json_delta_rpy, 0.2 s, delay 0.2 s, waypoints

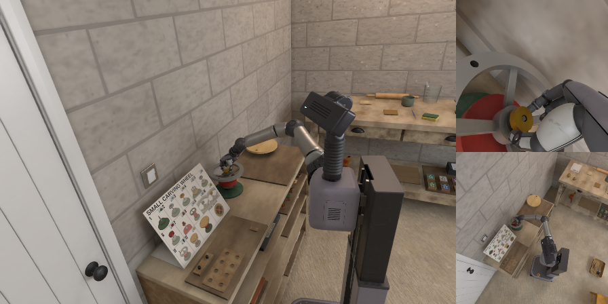R 565 -421 137, 3 3 -100, 97 -25 2, 19, tips 14 17 104, 12 61 105, 5 37 59, -8 35 52. Base. Camera 179 890 976, 24 -85 -47, -97 -21 -11

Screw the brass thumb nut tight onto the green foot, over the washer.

{"arm": {"position": {"x": 0.1, "y": 0.2, "z": 0.3}, "rotation": {"roll": -0.3, "pitch": 0.2, "yaw": 0.0}, "grip": 0.10, "thumb": {"thumb_x": -18.3, "thumb_y": 8.1, "thumb_z": 0.3}, "index": {"index_x": 16.8, "index_y": -7.7, "index_z": 0.3}, "middle": {"middle_x": 0.0, "middle_y": 0.0, "middle_z": -0.4}, "ring": {"ring_x": 0.0, "ring_y": 0.0, "ring_z": -0.7}}, "base": {"forward": -0.2, "left": -0.2, "turn_left": 0.0}}
